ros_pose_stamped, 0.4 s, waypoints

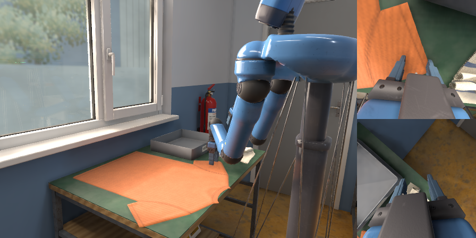R 449 -575 173, 39 -31 -87, -63 -78 0, 56. L 394 -165 15, 0 0 -100, 5 -100 0, 56. Base. Camera -197 1137 546, 53 -82 -20, -84 -55 2
right_pose: {position: {x: 0.4492, y: -0.5747, z: 0.1730}, orientation: {x: 0.911, y: -0.323, z: 0.243, w: 0.086}}
right_gripper: {position: 0.0560}
left_pose: {position: {x: 0.3936, y: -0.1653, z: 0.0150}, orientation: {x: -1.000, y: -0.024, z: -0.001, w: 0.000}}
left_gripper: {position: 0.0560}
base: {forward: 0.0000, left: 0.0000, turn_left: 0.000}

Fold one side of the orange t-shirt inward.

right_pose: {position: {x: 0.4494, y: -0.5749, z: 0.1726}, orientation: {x: 0.911, y: -0.323, z: 0.243, w: 0.086}}
left_pose: {position: {x: 0.3934, y: -0.1645, z: 0.0093}, orientation: {x: -1.000, y: -0.024, z: -0.001, w: 0.000}}
base: {forward: 0.0001, left: -0.0002, turn_left: 0.000}
